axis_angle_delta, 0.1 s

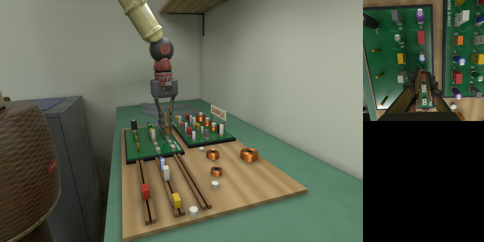R 576 101 72, 0 0 -100, 99 11 0, 11. Camera 511 -604 325, 16 94 -31, 98 -18 -4

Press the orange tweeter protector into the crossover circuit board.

position: -0.1 0.0 -0.7; gripper: 0.0
